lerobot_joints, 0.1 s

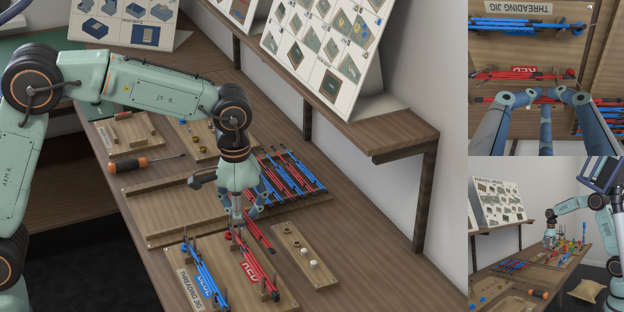R joints 14 2 95 5 65 -78, 465 -96 104, 6 0 -100, 47 88 3, 16, tips 0 -15 145, 11 4 145, -19 11 146. Torso joints 25. Base. Camera 73 -1149 952, 29 80 -53, 93 -36 -4
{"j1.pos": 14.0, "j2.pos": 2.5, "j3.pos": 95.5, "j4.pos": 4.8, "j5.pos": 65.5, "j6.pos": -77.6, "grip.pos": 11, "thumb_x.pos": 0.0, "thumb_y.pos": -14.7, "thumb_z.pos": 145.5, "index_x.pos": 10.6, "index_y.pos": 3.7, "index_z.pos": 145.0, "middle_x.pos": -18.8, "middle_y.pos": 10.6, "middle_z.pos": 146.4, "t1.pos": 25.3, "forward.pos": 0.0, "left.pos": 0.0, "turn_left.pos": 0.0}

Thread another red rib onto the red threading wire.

{"j1.pos": 18.6, "j2.pos": 3.2, "j3.pos": 96.3, "j4.pos": 5.7, "j5.pos": 63.8, "j6.pos": -81.1, "grip.pos": 1, "thumb_x.pos": 0.0, "thumb_y.pos": -13.1, "thumb_z.pos": 144.8, "index_x.pos": 6.3, "index_y.pos": 3.6, "index_z.pos": 143.4, "middle_x.pos": -12.7, "middle_y.pos": 7.1, "middle_z.pos": 144.0, "t1.pos": 25.3, "forward.pos": -0.1, "left.pos": -0.1, "turn_left.pos": 0.0}
